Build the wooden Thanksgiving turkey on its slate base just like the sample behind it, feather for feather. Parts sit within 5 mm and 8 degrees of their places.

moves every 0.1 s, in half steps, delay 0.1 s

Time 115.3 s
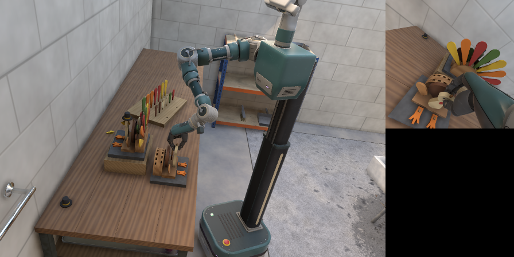C533 R508702524496600501401496510007t516535625i525556626m507557625r490543556l478542551e512624594

Rt500499500i501501500
Rt500499500i500502500m501502500
Rt500498500i500502500m500503500
Rt500495500i500507500m500506500r500499501l500499501
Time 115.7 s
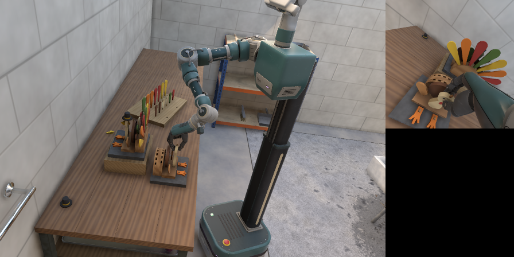C533 R508702524496600501401496510011t516533625i525558626m507559625r490543556l478542551e512624594

Rt500492499i500510499m500509500r500497503l500500503
Ri499508499m500507500r500498506l500499504
Rt499497500i499504500m499504500r500499504l501497504
Rm499501500r500500503l501498505
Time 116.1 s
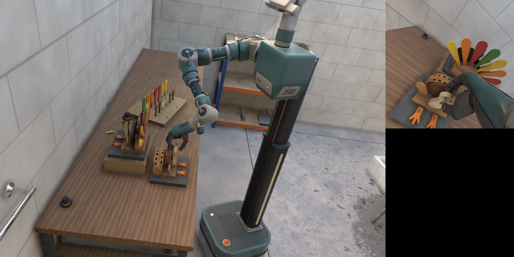C533 R508702524496600501401496510026t516526624i525567625m507568625r490540559l478541554e512624594

Rr500500502
Rr500500502
Rr500500502l500500502
Rr500500502
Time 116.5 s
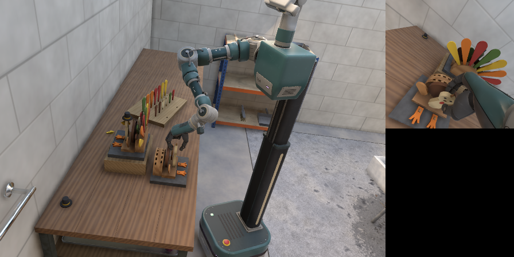C533 R508702524496600501401496510028t515525625i524568626m506569625r490540564l479539559e512624594

Rr500500502
hold
Rr500500501
R502490499
R502474499
R502454499
R504436499e492464506
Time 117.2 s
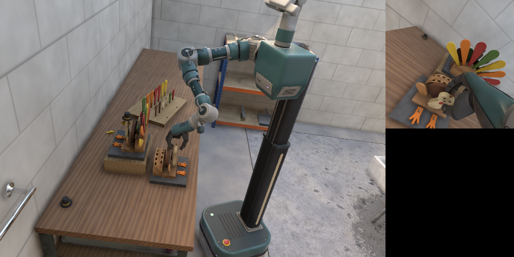C533 R508700524496600501401496510028t515525625i524568626m506569625r490540566l478539560e512623595

R504432499e492460506
R504440499e495466505
R502456499e497476503
R502468499e497482503
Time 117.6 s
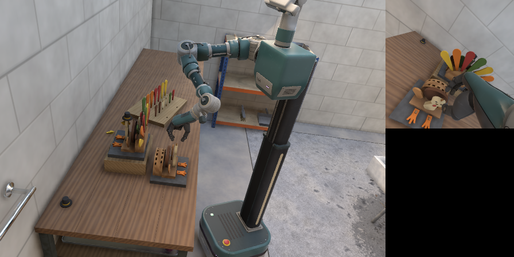C533 R509687524496600500401496510028t515525625i524568626m506569625r490540566l478539560e510615596

R502482499e498488501
R502490499
hold
hold
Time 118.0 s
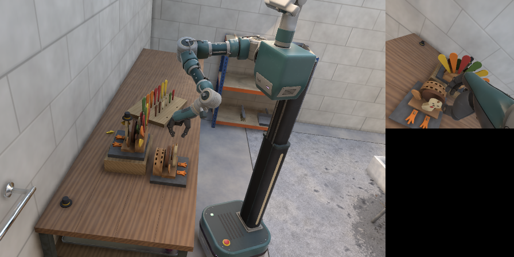C533 R508684524496600501401496510028t515525625i524568626m506569625r490540566l478539560e510614597

hold
B502503500
B507514501
B515529502
B522543503
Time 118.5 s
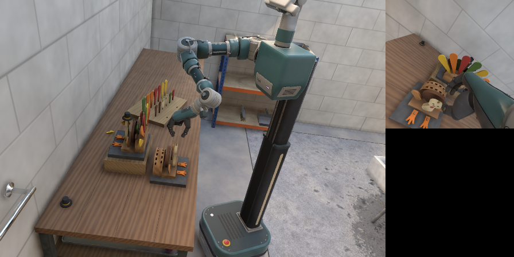C533 R508683523496600500401496510028t515525625i524568626m506569625r490540566l478539560e510614595

B526551504
B526553505
B524548504
B519538503
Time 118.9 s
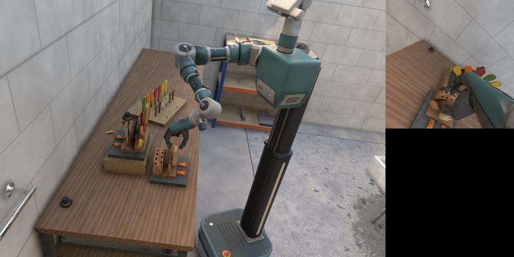C533 R507684499496600501400496509028t515525625i524568626m506569625r490540566l478539560e507614572

B512523501
hold
hold
hold
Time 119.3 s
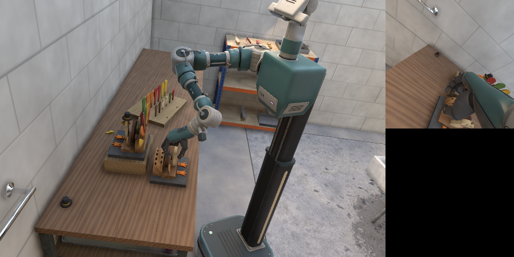C533 R506684486496600501400496508028t515525625i524568626m506569625r490540566l478539560e506613560

hold
hold
hold
hold
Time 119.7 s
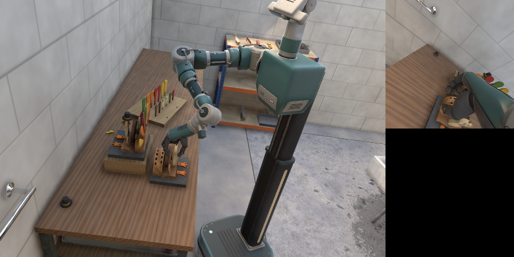C533 R506683489496600500400496508028t515525625i524568626m506569625r490540566l478539560e506614561

hold
hold
hold
R503480505t500501500i500499500m500499500
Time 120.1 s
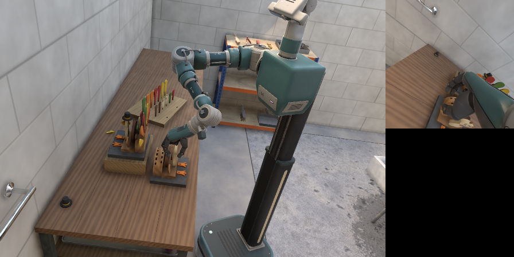C533 R506684488496600501400496508028t515525625i524568626m506569625r490540566l478539560e506614560

R502462517
R499456551
R493466587e493468589
R491476609
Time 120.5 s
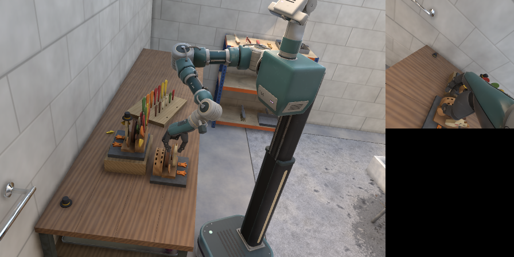C533 R505678492496600500400496508026t515526625i524568626m506568625r490540566l478539560e505610565

R490484613
R490490613
R491496611e527486623
R491498611e536484628
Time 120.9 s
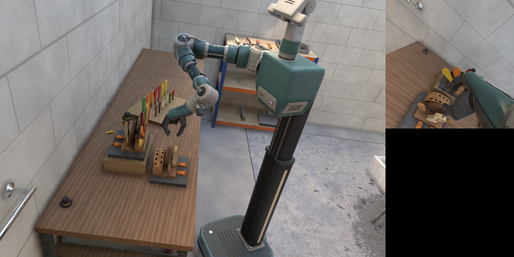C533 R503674515496600500400496508026t515526625i524567626m506568625r490540566l478539560e506607589

R490498613e550486629
R490502615e563494633
R490502613500502500500e575496628
R490504613500504500500
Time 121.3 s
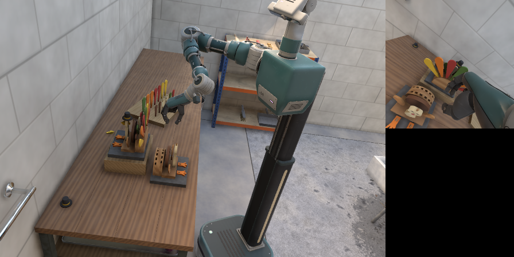C533 R500674538496600500400496508026t515526625i524567626m506568625r490540566l478539560e515604614

R491504611500506500500
R490506613502506501500
R488506613502506501500
R488508613500508500500
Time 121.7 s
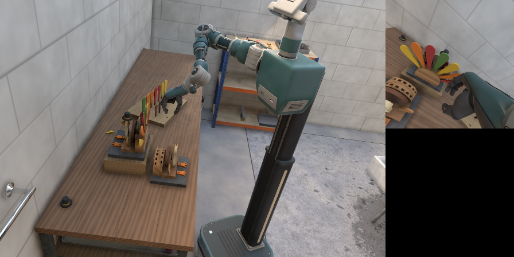C533 R497675561496600500401496511026t515526625i524567626m506568625r490540566l478539560e534605637

R488508613500508500500
R488510613500508500500
R491510611502510501500e613512543
R491512611500510500500e603512534
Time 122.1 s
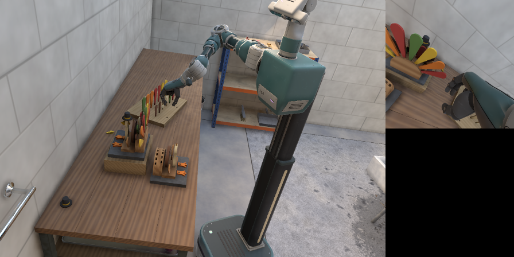C533 R494677584497600500401497516026t515526625i524567626m506568625r490540566l478539560e556607651

R489512611499510502500e593512523
R488516613500510500500e582504518
R488516613502510501500e566506509
R489518611500510500500
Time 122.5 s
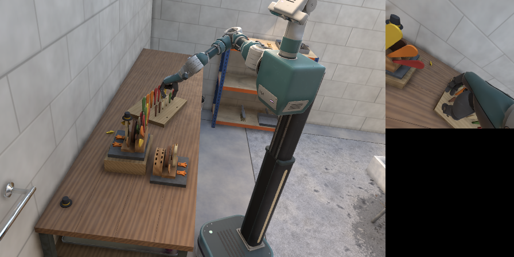C533 R492680606497600500403497523026t515526625i524567626m506568625r490540566l478539560e575609657

R489520611499510502500
R489524611499510502500
R487526608502510501500
R487532608502508501500e506502500
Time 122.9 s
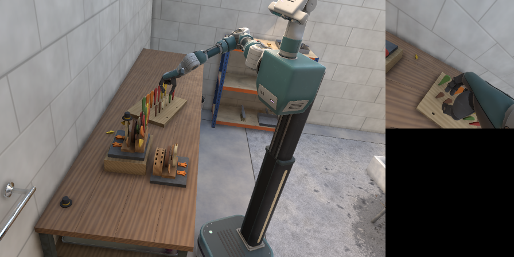C533 R489685629496600499405497530026t515526625i524567626m506568625r490540566l478539560e584608658

R486538604502508501500
R487548600500508500500
R488554590500506500500
R492562568
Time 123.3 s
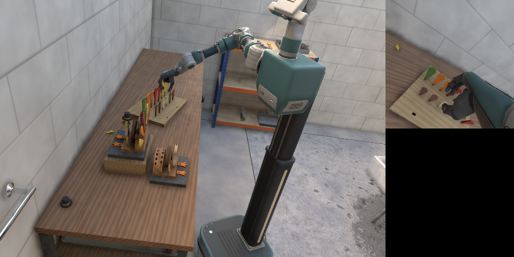C533 R486693650497600500406497535026t515526625i524567626m506568625r490540566l478539560e584608658

R495560542501504502500
R497550518
R498534506
R501516498
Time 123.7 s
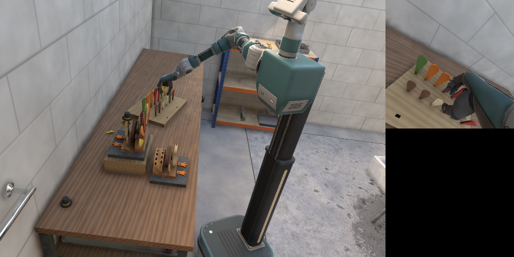C533 R484705661496600500407496538026t515526625i524567626m506568625r490540566l478539560e576608657

hold
hold
R502500499
R502500499
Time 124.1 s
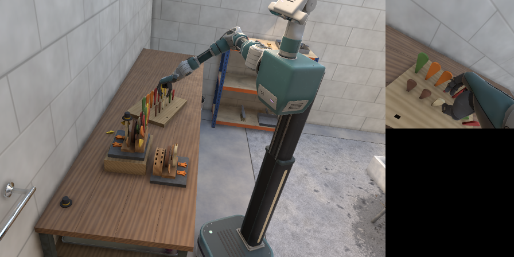C533 R484707661496600500408496538026t515526625i524567626m506568625r490540566l478539560e575609657

hold
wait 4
R501500496
hold
hold
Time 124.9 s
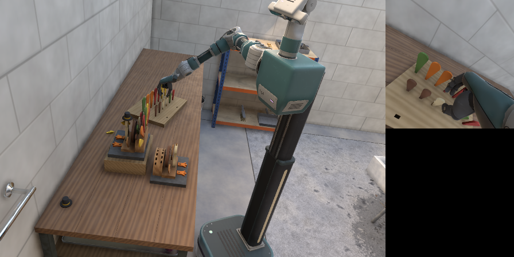C533 R484707661496600500408496538026t515526625i524567626m506568625r490540566l478539560e575609657

hold
R501522498e471496494
R501544496t500502500i500497500m500498501e445496489
R499552496t500504499m500499500e442498484
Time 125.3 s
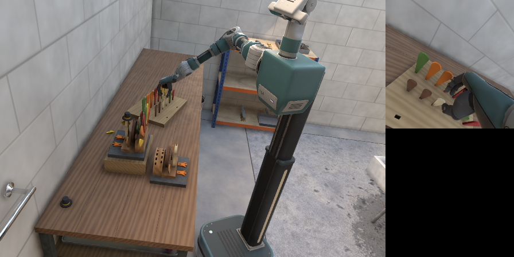C533 R484708661495600500408496538026t515526625i524567626m506568625r490540566l478539560e573609656

R499540498t501511498i499495499m500496499r500500498l500500498e452502487
R501518498t500501500i500499500m500498500r500500501l501500500e469500492
Ri500501500m500499500r500500501e485500496
Rl500500501
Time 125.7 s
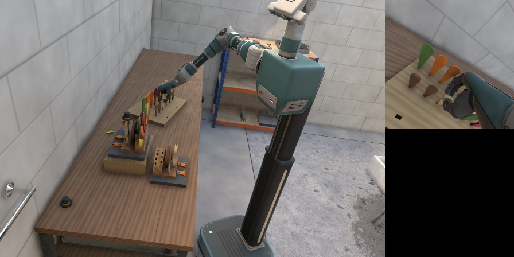C533 R483717661496600500408496538015t516533624i524563625m506564625r490540565l479539559e564609654

Rt500501500i500497500m500497500
R502498499t500505500i500495500m500495500
Ri500495500
Rt500504500i500495500m500495500
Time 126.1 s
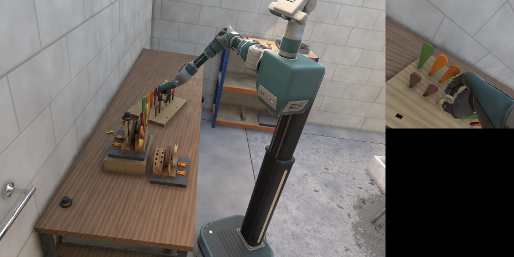C533 R483717661495600501408496538015t515531624i524562626m506562625r490540566l478539560e564609654

Rt500504500i500495500m500495500
Rt500504500i500494500m500495500
Rt500504500i500494500m500495500
Rt499500500i500494500m500495500
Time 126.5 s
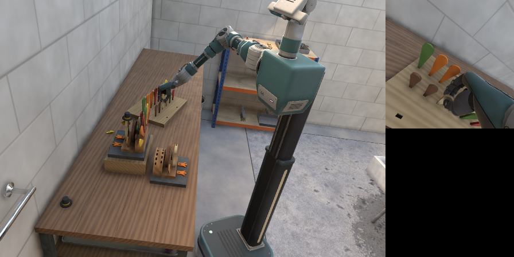C533 R483717661495600501408496538005t515536625i524556626m506556625r490540566l478539560e564609654

Rt500505499i499497499m500498499
Rt501513495i498495497m500496497r500500498l501500498
Rt502521492i497493496m499494496r500500497l501500497
Ri498492496m499493496
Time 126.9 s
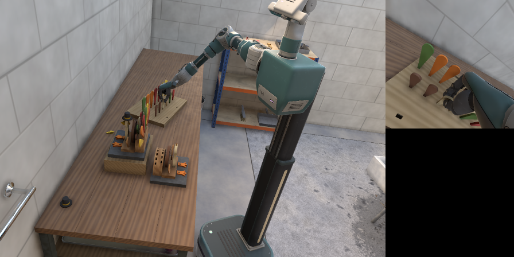C533 R483717661495600501408495538002t515536625i524553627m506554625r490540566l479539560e564609654

Rt503519493i498490496m499491496r500500497l501500497
Rr500500497
Rr500500497l500500498
Rr500500497l500500498
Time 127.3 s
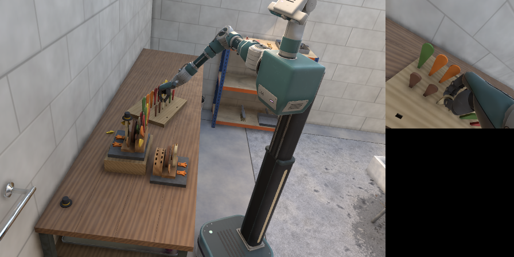C533 R483717661495600501408496538001t515538624i524554626m506554625r490540562l479539556e564609654

hold
Rr500501497l500501498
R502486499
R502464499
R503434495r499501499l500501498
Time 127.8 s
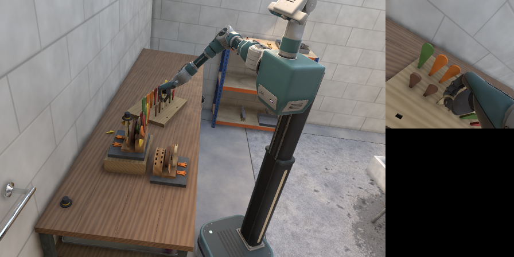C533 R483716661495600501408496538001t515538624i524554626m506554625r491540558l479540553e565608654

R503408488
R500396469
R498400446r500501499l500501499
R496410424
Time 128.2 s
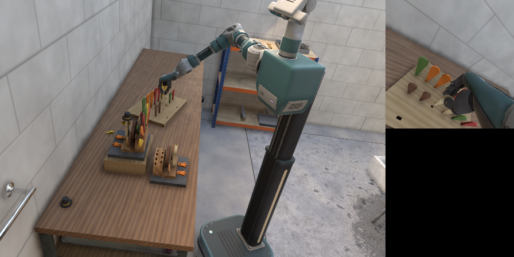C533 R483700659495600501408496538001t515538624i524554626m506554625r490541557l478541551e575604657

R494418414
R493422409
R493426405
R493432403
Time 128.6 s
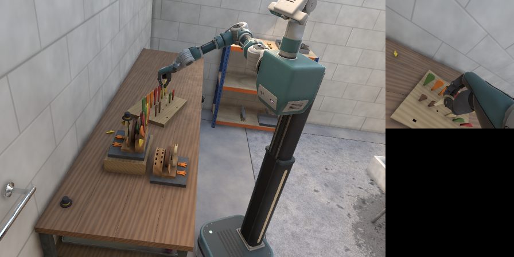C533 R482683643496600500407496538001t515538624i524554626m506554625r490542556l478542551e580602658

R494436399
R495440397
R493442395
R492446392501498498500
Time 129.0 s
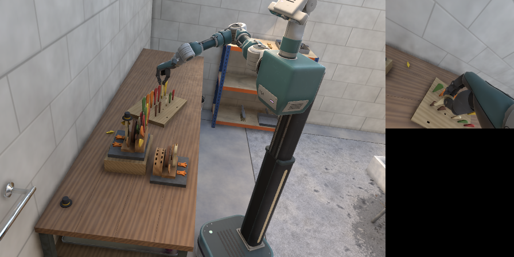C533 R481670623496600501407496538001t515538624i524554626m506554625r490542556l478542551e575602657

R492450390503498495500i497489495r500501500
R493456388506498493500
R493458386510498494500
R494464384510498492500
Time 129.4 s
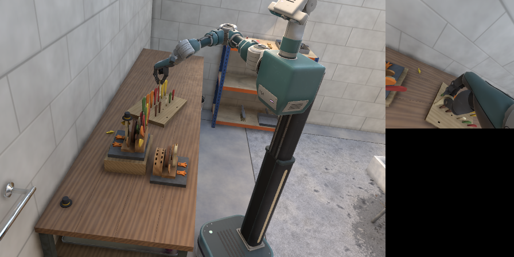C533 R480660602498600503407498536001t515538624i524554626m506554625r490543556l478542550e560604653

R494468384513498491500e383502435
R493474382513498489500
R493476380513496489500
R495484381514496487500
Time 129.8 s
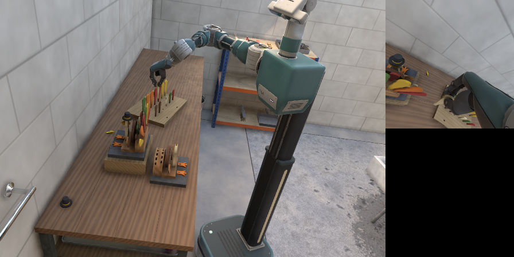C533 R478653579504599511406500535001t515538624i524554626m506554625r490543556l478542550e537605640

R495488381516496488500
R497496379518498488500
R498502377518496486500
R498508377518496486500
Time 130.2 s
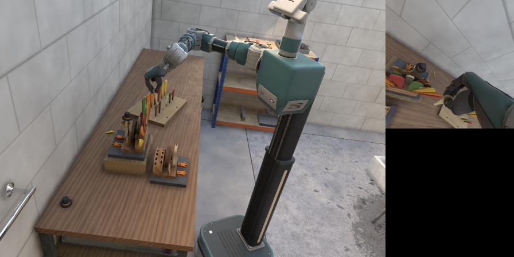C533 R477651556512597522406504533001t515538624i524554626m506554625r490543556l478542550e517606617

R497514379516496486500
R499522382516496488500
R500530384518496488500e480386352
R502540387517496490500e496354339
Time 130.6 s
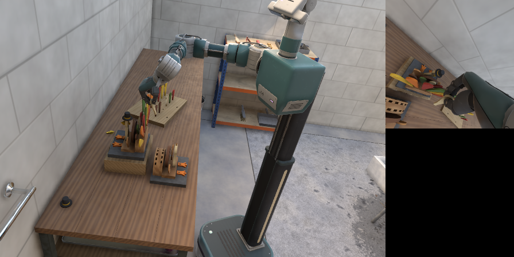C533 R477654529522591535406511531001t515538624i524554626m506554625r490543556l478542550e505604583

R497542389517498492500e509400337
R501560390517498490500e516508347
R506564400513498489500e518556370
R511576414513498491500
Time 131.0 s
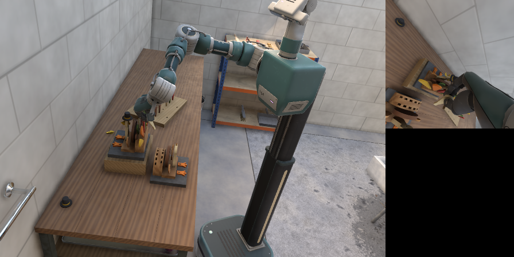C533 R477662510527585546406514530001t515538624i524554626m506554625r490543556l478542550e507593558

R516586424512496493500
R523598438510496492500e537610410
R529606460510498492500e539624440
R532606490508498494500e531616471
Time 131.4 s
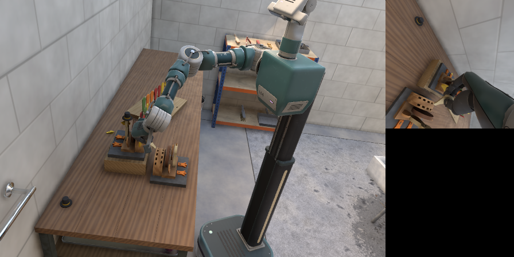C533 R479678494532579553406517530001t515538624i524554626m506554625r490543556l478542550e513608536

R531590515507498498500e520590503
R528566526504498499500e507566519
R522542527e502544523
R514522516e500524515
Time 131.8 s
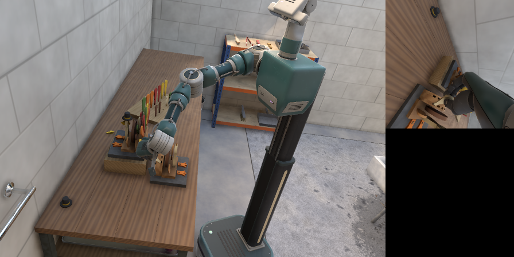C533 R485697495534574558407519530001t515538624i524554626m506554625r490543556l478542550e517627534

hold
hold
hold
hold
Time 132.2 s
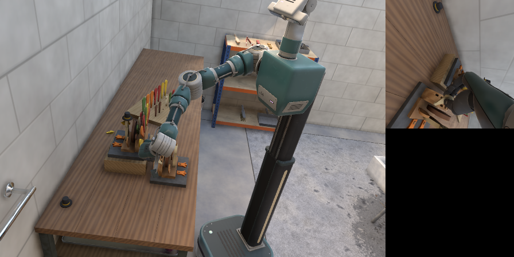C533 R486700497534574558407519530001t515538624i524554626m506554625r490543556l478542550e517630537

hold
hold
hold
R504498501t503518494m499490495
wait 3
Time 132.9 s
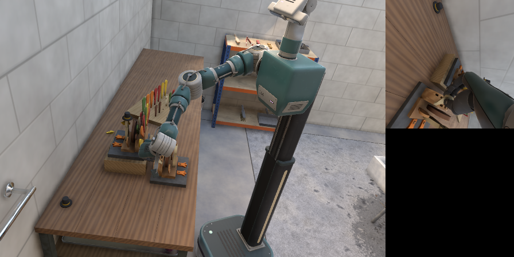C533 R486699497534574558407519530001t515538625i524554626m505554625r490543556l478542550e517630537

R500504508504500499500
R500510516508498500500
R502512517508498500500e507516498
R503508511e504514501
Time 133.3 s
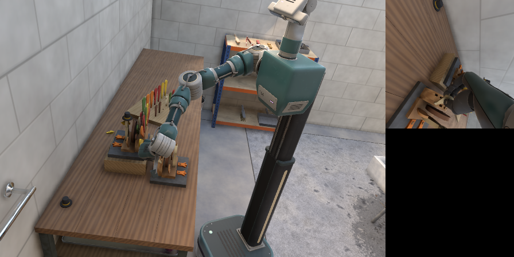C533 R486700499534573560407519530001t515538625i524554626m505554625r490543556l478542550e517631537

R502506507
hold
R497502503
R495500505499498502500
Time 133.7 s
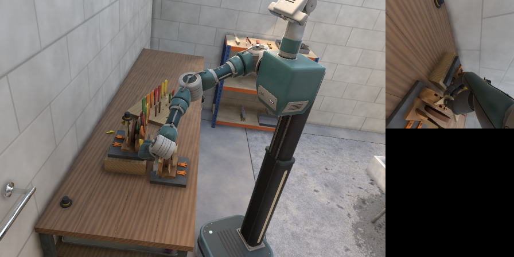C533 R486702500533572561406518530001t515538625i524554626m505554625r490543556l478542550e517632538

R503496505500492508500
R514490502503482513500
R524494496508478515500
R525502492517478515500
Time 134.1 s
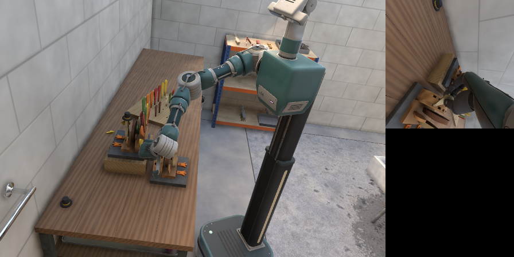C533 R486701501527573563404514525001t515538625i524554625m505554625r490543556l478542550e516632540

R526510486521478514500e524528471
R527514483522478512500e531540471
R526516486520482512500e532542475
R524516488515484512500e529534479
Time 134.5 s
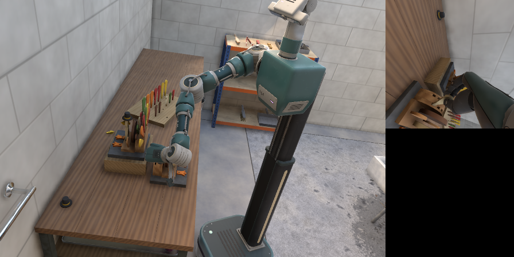C533 R490703499510566574401502511001t515538625i524553625m505554625r490543556l478542550e519636537

R516510494510490509500e518522486
hold
hold
Rt502519492i498490496m501491495
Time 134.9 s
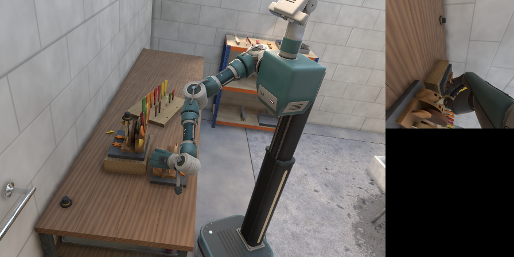C533 R492704498500560580400496503001t515538625i524553625m505554625r490543556l478542550e523641534

hold
hold
R504506507
R505512514
